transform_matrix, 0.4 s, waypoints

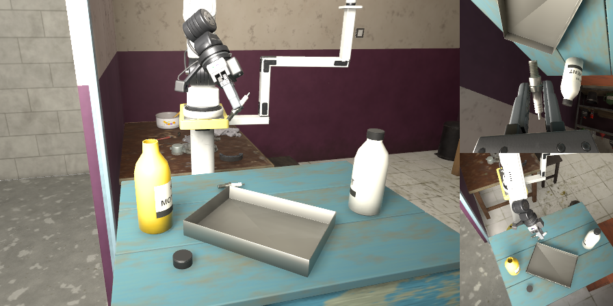R 558 49 247, 45 37 -81, -88 33 -34, 15. Camera 1285 -56 405, -93 12 -34, 12 99 1
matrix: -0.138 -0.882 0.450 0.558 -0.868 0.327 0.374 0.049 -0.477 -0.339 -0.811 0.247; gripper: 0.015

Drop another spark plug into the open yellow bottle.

matrix: -0.174 -0.865 0.471 0.594 -0.564 0.480 0.672 -0.057 -0.807 -0.149 -0.571 0.269; gripper: 0.000
